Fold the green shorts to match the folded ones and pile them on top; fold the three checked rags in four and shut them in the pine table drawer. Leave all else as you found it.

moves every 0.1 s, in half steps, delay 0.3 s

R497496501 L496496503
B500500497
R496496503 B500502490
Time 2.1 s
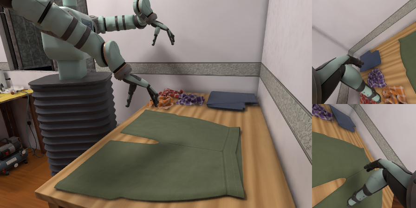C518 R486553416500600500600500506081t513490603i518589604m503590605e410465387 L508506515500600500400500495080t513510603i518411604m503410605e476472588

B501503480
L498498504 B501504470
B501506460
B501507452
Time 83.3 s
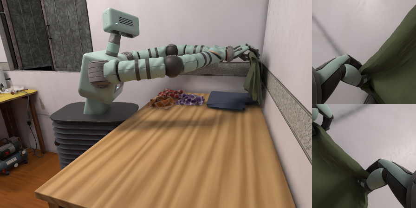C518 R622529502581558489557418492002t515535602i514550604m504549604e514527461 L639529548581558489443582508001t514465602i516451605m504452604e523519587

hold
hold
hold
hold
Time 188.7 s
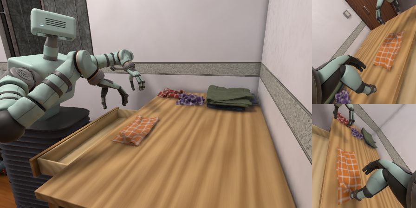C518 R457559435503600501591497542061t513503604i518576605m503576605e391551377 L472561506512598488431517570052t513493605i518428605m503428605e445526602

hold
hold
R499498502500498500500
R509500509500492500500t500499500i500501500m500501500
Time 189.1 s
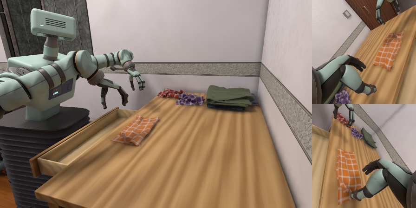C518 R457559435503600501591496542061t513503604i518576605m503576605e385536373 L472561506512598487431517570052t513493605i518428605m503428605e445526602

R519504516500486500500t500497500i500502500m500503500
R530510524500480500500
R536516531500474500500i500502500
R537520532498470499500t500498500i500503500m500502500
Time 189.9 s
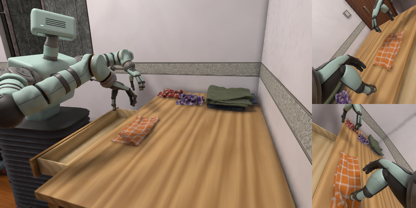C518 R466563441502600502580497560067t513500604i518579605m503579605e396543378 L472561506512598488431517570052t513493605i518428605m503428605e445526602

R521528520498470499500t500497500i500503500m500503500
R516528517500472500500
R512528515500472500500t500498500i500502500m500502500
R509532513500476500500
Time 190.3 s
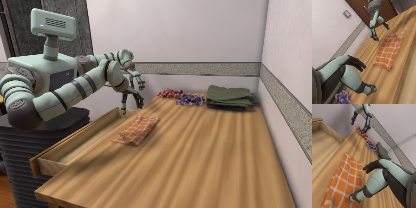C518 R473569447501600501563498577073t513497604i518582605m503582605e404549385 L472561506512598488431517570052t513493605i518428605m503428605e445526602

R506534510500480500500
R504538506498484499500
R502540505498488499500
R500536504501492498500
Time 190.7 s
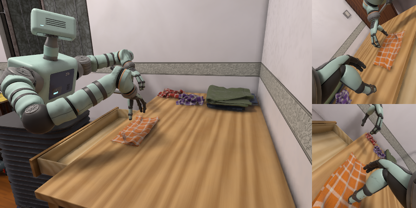C518 R476577450500600502546498589079t512493604i518585605m503585605e409554390 L472561506512598487431517570052t513493605i518428605m503428605e445526602

R499530502501494498500
R499524502500496500500
R497518501
R497514501
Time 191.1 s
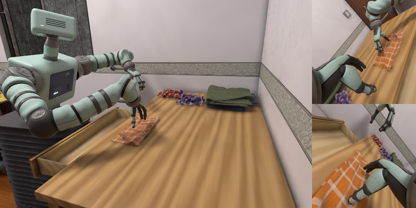C518 R477586452501600501536498593079t512493604i518585605m503585605e409559393 L472561506512598487431518570052t513493605i518428605m503428605e445526603

R497510501
R498504499
R498506499
Rm501501500
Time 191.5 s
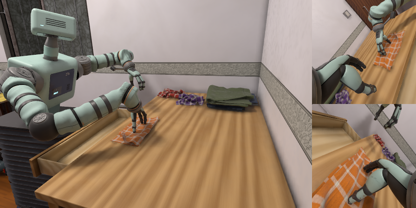C518 R477591452501600502535498594079t512493604i518585605m503585605e409562394 L472561506512598487431518570052t513493605i518428605m503428605e445526603

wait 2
Rt501505501i500497501m500498500
R498504499t501516503i499490502m500494500
Rt501529502i499482502m500490500
R498504499500500500500t502538500i499477501m500488500
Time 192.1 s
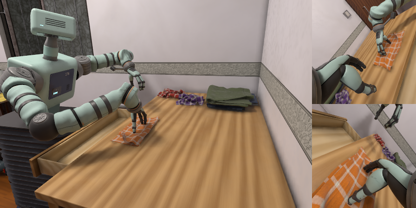C518 R477591452501600501535499594080t512493604i518585605m503585605e409562394 L472561506512598487431518570052t513493605i518428605m503428605e445526602

Rt502534498i500481500m500490500
Rt502526495i500487498m500493500
Rt503530488i500476492m500481498
Rt502520491m500480498
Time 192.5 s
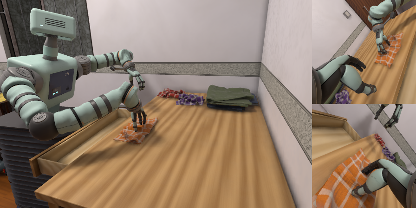C518 R477591452501600501535499594053t512508607i517570607m503576605e409562394 L472561506512598487431518570052t513493605i518428605m503428605e445526602

Rt500504498i500489497m500487499
Rt499480504i500510501m500506501
Rt498468504i500520501m500517501
Rt499467503i500523501m500519501
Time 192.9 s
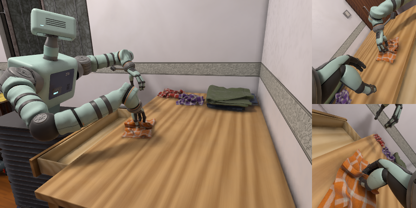C518 R478591452501600502535498594003t514539600i517553604m503557604e409562395 L472561506512598487431518570052t513493605i518428605m503428605e445526602

Rt499471500i500522500m500518500
Rt500477499i500514499m500512500
Rt500482499i500503500m500508500
Rt500497500i500495500m500500501
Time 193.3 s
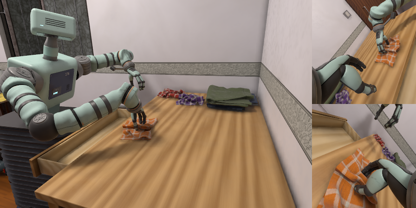C518 R477591452501600501535498594045t513514604i517571605m503571605e409562394 L472561506512598487431518570052t513493605i518428605m503428605e445526602

Rt500509501i500493501m500498501
Rt501526500i500486500m500493500
Rt502536496i500481499m500488499
Rt503537494i500480498m500487499
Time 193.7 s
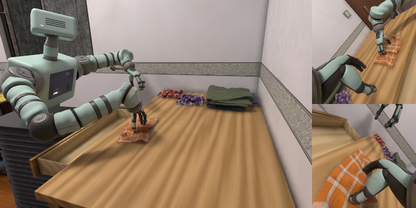C518 R477591452501600501535498594068t513496604i517576605m503578605e409562394 L472561506512598487431518570052t513493605i518428605m503428605e445526602

Rt503530492i500482496m500486498
Rt501513497i500488498m500488499
Rt499499501i500495499m500492500
Rt499493503i500499501
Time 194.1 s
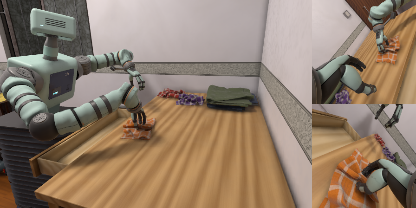C518 R477591452501600501535499594019t514531601i517558604m504566604e409562394 L472561506512598487431518570052t513493605i518428605m503428605e445526602

Rt499493503i500501501m500500501
Rt499488504i500507502m500505502
Rt499482503i500514502m500509502
Rt499481503i500515502m500510502
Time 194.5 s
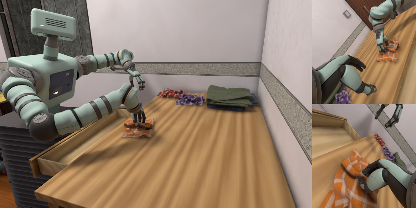C518 R477591452501600501535498594009t514533601i517552603m504557603e409562394 L472561506512598487431518570052t513493605i518428605m503428605e445526603

Rt499481501i500514501m500510501
Rt500483500i500510500m500507500
Rt500485500i501507500m500505500
Rt500488500m500504500
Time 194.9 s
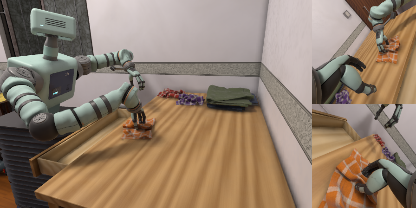C518 R477591452501600501535498594032t513520604i517563605m504564605e409562394 L472561506512598487431518570052t513493605i518428605m503428605e445526602

Rt500504500i500498500m500499500
Rt501521498i500488499m500494499
Rt503534493i499480497m500489498
Rt503535490i499479496m500489498
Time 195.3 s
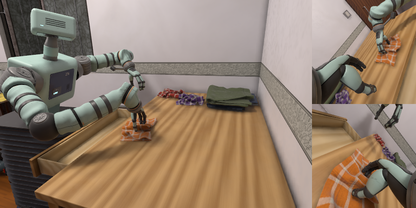C518 R477591452501600501535499594051t512507604i518571605m504570605e409562395 L472561506512598487431518570052t513493605i518428605m503428605e445526602

Rt502523492i499485496m500490498
Rt500505499i500495499m500494500
Rt499496503i500499501m500497501
Rt499494504i501501502m500499502
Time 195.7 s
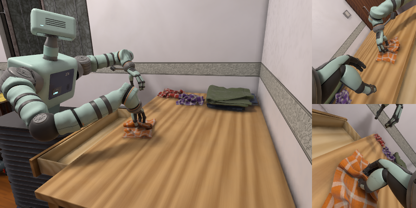C518 R477591452501600501535499594011t514534600i517554603m504561603e409562394 L472561506512598487431518570052t513493605i518428605m503428605e445526602

Rt499493503
Rt500495503
Rt500496502i500502501
Rt500497502
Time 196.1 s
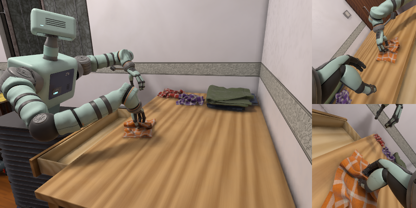C518 R477591452501600501535498594007t513534601i517552604m504556604e409562394 L472561506512598487431518570052t513493605i518428605m503428605e445526603

Rt500496501i500503501
Rt500493501i500505501m500502501
R498504499500500500500t500492501i500504501m500501501
Rt499486502i500510501m500507501
Rt499482502i500514501m500511501
Rt500481501i500515500m500513500
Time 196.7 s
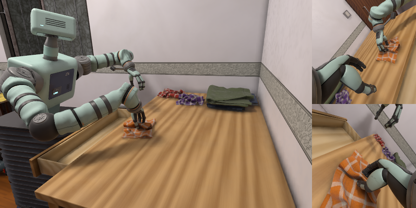C518 R477591452501600501535498594013t513529603i517553604m504556605e409562394 L472561506512598487431518570052t513493605i518428605m503428605e445526602

Rt500482500i501512500m500511500
Rt500484500i501508500
R497504496t500487500i501500500m500504500
Rt500490500i500497500m500502500
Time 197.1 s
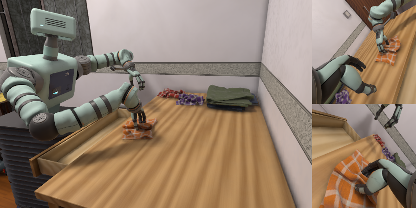C518 R477591452501600501534498594036t512518604i517567605m504566605e409562394 L472561506512598487431518570052t513493605i518428605m503428605e445526602

Rt501508500i499495500m500499500
Rt502524497i499489499m500493499
Rt503536492i499482497m500489498
Rt503534490i500482496m500489498
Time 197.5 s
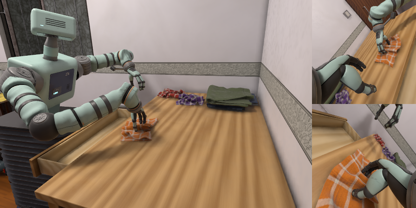C518 R477591452501600501535499594051t512507604i518569605m504571605e409562394 L472561506512598487431518570052t513493605i518428605m503428605e445526602

Rt502520493i500488497m500492499
Rt500501500i500499500m500499500
Rt499482506i500509502m500506502
Rt498472506i500515502m500511502
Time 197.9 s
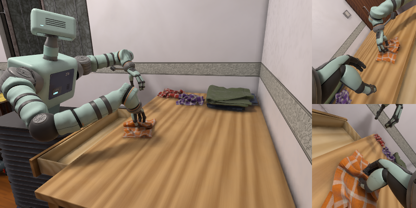C518 R478591452501600501534498594005t515539598i517553603m504560603e409562394 L472561506512598487431518570052t513493605i518428605m503428605e445526602

Rt498473505i500517502m500511502
Rt499479502i501515501m500509501
Rt500483501i501510501m500506501
Rt500486500i500502500
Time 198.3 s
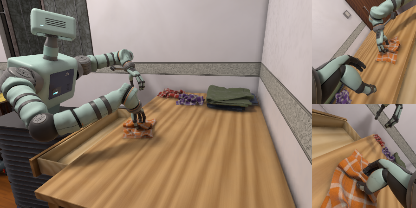C518 R477591452501600502534498594028t513523603i517562604m504565604e409562394 L472561506512598487431518570052t513493605i518428605m503428605e445526602

Rt500489500i500498500m500501501
Rt500492500i500496500
Rt501507500i500498500m500499500
Rt501521499i500492500m500495499
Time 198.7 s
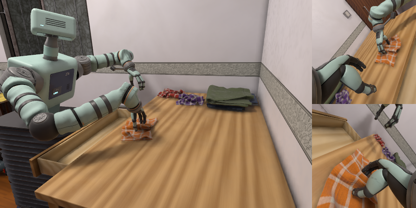C518 R477591452501600501534499594053t512507604i518573605m504572605e409562394 L472561506512598487431518570052t513493605i518428605m503428605e445526603

Rt502533495i499486499m500491499
Rt503535492i499482498m500489498
Rt502524493i499488497
Rt501503499i500497499m500498500
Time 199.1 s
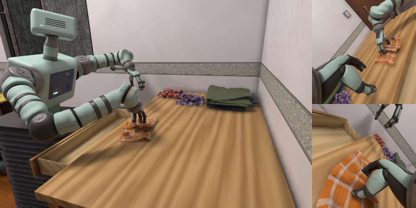C518 R477591452501600501535499594045t512511604i518567605m504569605e409562394 L472561506512598487431518570052t513493605i518428605m503428605e445526602

Rt499481505i501510501m500507501
Rt498469506i501517502m500512502
Rt498473504i501518502m500512502
Rt499479502i500515501m500510501
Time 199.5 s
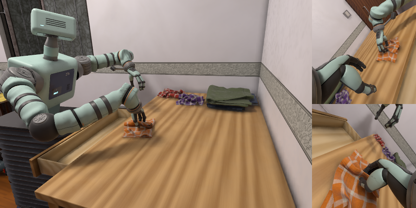C518 R478591452501600502534498594009t514537599i517555603m504561603e409562394 L472561506512598487431518570052t513493605i518428605m503428605e445526602

Rt500484501i500510500m500506501
Rt500486500i500501500m500504500
Ri500498500
Rt501492499i500496500
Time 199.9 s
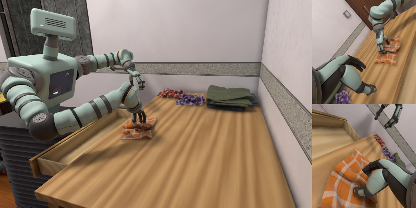C518 R477591452501600501534498594050t512511604i518574605m504573605e409562394 L472561506512598487431518570052t513493605i518428605m503428605e445526602

Rt501508500i500496500m500499500
Rt502523499i500490500m500493500
Rt502536495i499482499m500489499
Rt503535493i499482498m500488498
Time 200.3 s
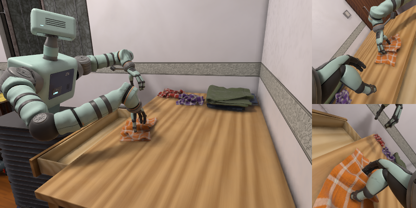C518 R477591452501600501534499594061t512501604i518574605m504575605e409562394 L472561506512598487431518570052t513493605i518428605m503428605e445526602

Rt502523494m500491499
Rt500502500i500498500m500499500
Rt498480505i501512501m500508501
Rt498468506i501519502m500513502
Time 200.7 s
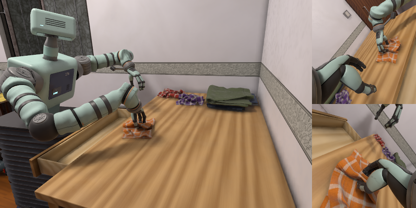C518 R477591452501600501534498594015t514533600i517558604m504564604e409562394 L472561506512598487431518570052t513493605i518428605m503428605e445526602

Rt499472503i501520501m500513501
Rt500476501i500517500m500509501
Rt500481499i500507499m500503500
Rt500484499i500501500
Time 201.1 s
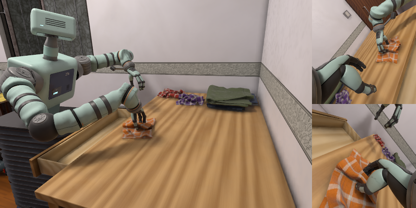C518 R477591452501600502534498594038t513519604i518568605m504571605e409562394 L472561506512598487431518570052t513493605i518428605m503428605e445526602

Ri500497500m500499500
hold
Rt501508501i500495500m500498500
Rt501522501i500489501m500494500
